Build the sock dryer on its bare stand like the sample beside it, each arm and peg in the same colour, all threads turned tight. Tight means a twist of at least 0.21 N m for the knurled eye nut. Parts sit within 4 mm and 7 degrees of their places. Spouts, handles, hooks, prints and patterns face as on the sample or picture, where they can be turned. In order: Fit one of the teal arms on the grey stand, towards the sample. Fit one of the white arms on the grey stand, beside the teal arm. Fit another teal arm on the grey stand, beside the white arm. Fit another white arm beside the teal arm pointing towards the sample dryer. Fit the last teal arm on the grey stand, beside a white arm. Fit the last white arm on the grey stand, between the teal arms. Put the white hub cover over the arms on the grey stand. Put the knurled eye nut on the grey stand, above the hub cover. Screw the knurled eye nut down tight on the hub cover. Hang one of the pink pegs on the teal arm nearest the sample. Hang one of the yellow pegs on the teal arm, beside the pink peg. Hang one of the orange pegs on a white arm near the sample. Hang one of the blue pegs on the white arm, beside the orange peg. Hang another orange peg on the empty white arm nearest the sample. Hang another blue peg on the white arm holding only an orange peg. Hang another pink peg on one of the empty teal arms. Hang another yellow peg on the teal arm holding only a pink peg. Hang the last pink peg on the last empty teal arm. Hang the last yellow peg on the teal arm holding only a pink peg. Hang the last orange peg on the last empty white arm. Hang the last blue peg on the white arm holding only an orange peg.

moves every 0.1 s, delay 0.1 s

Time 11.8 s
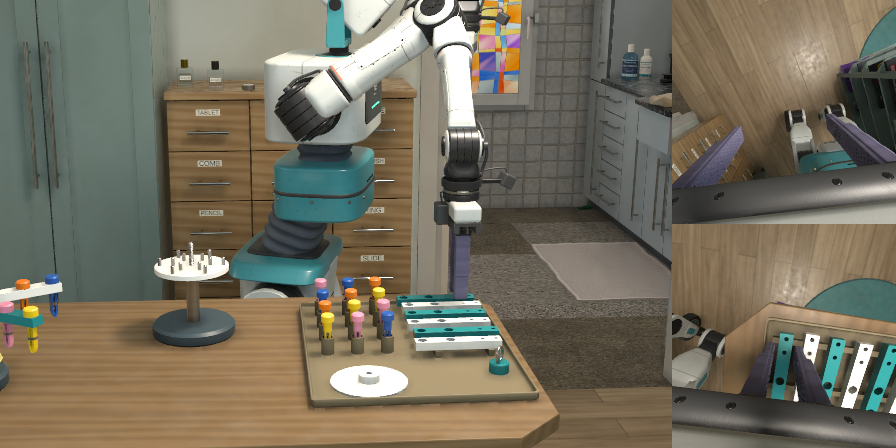C515 R553649683500600501507500400029e548530739 L572586829500600500480500402128e556533901

R500507500500500500471
hold
hold
R500500500
hold
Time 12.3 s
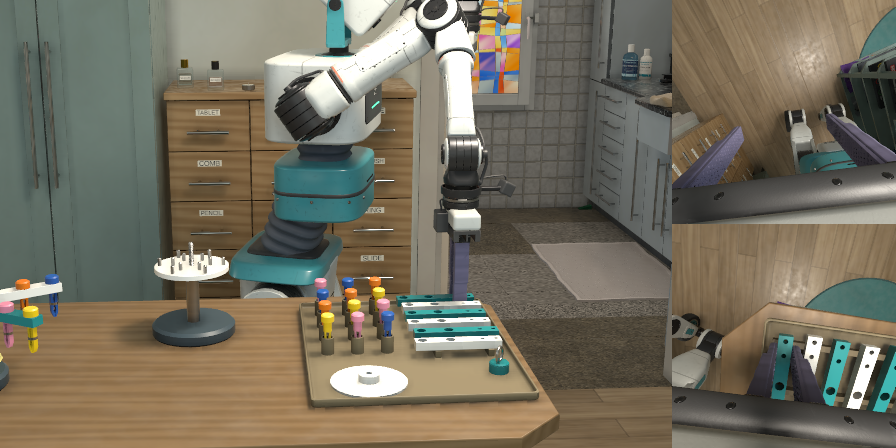C515 R553651683500600501507501400020e549532737 L572586829500600500480500402128e556533901

hold
R500499500
R500490500
R498479500
R491467498
R481459496
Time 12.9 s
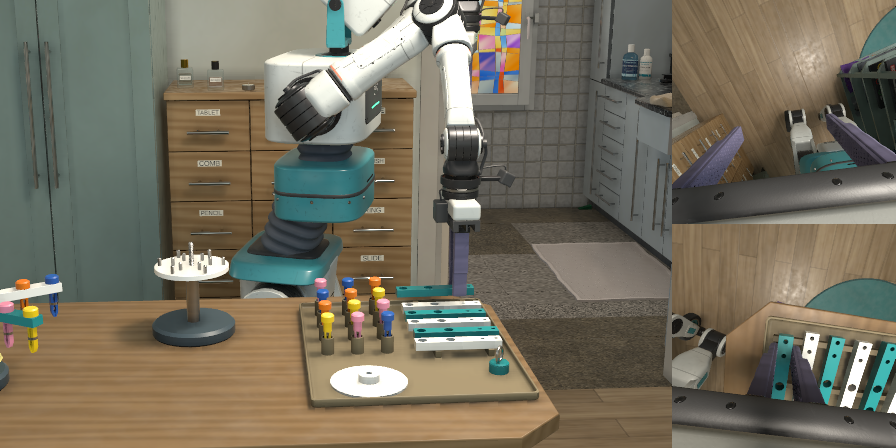C515 R552645683500600500507500400020e548530739 L572586829500600500480500402128e556533901

R468458494
R457463492
R450470490500501501500
R446475489
R445478490
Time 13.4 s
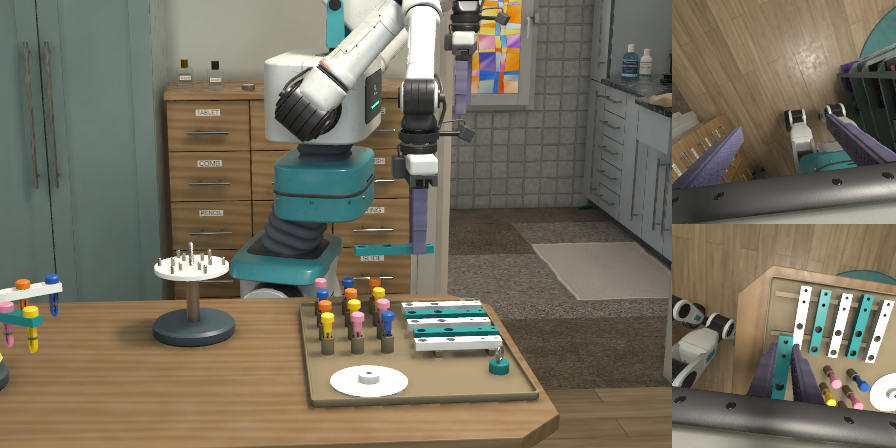C515 R531625679501600500506500400020e536517742 L572586829500600500480500402128e556533901

R444481489
R442484489
R441486488
R441487488
R441489488500501501500e479492476
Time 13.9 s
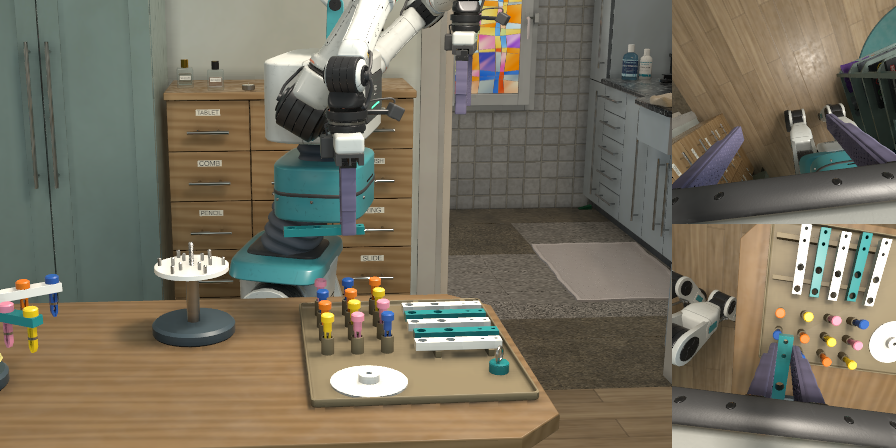C515 R500616674502600501506501400020e523507733 L572586829500600500480500402128e556533901

R441490487e484496473
R441492487e489501469
R440493487e484501467
R439494487e482503464
R439495487e475503465
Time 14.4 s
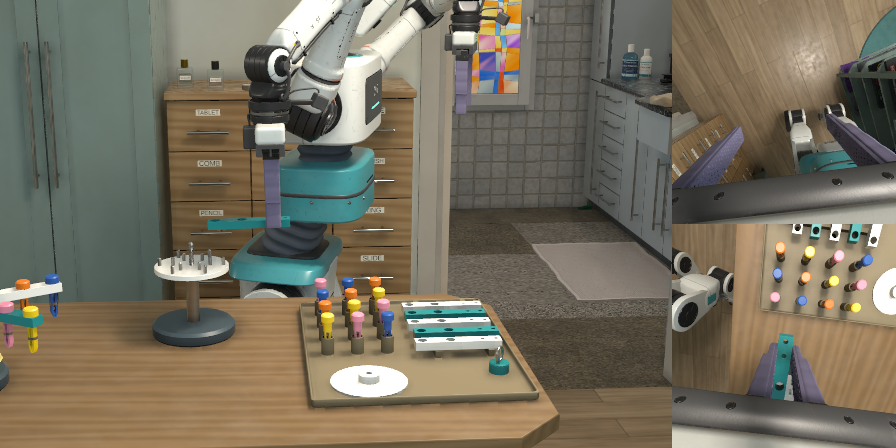C515 R469611668502600501505501400020e511504717 L572586829500600500480500402128e556533901

R439496487499501502500e468503468
R439498488e469508466
R440500487e468511466
R443504487e469515466
R449507489e473519467
